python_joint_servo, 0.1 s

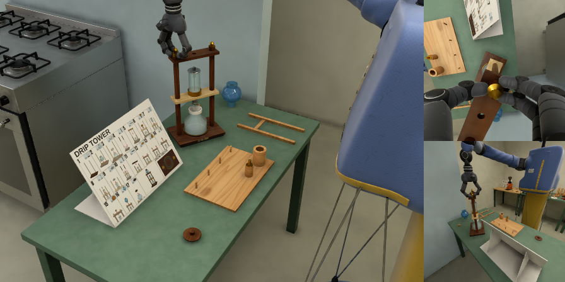R joints 107 29 -109 79 -83 16 155, 901 -215 393, -1 0 -100, 96 -28 -1, 15, tips 0 -21 158, 15 17 160, -15 16 160. Torso joints 746. Base. Camera 11 1191 1136, 38 -73 -57, -89 -46 0
arm.servo_j([1.873, 0.505, -1.894, 1.382, -1.457, 0.287, 2.709])
arm.gripper.move(0.015)
arm.move_thumb(0.000, -0.021, 0.158)
arm.move_index(0.015, 0.017, 0.160)
arm.move_middle(-0.015, 0.016, 0.160)
torso.move(0.746)
base.move(0.000, 0.000, 0.000)

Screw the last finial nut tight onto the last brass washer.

arm.servo_j([1.900, 0.499, -1.950, 1.387, -1.416, 0.328, 2.313])
arm.gripper.move(0.020)
arm.move_thumb(0.000, -0.024, 0.158)
arm.move_index(0.015, 0.020, 0.160)
arm.move_middle(-0.015, 0.020, 0.160)
torso.move(0.747)
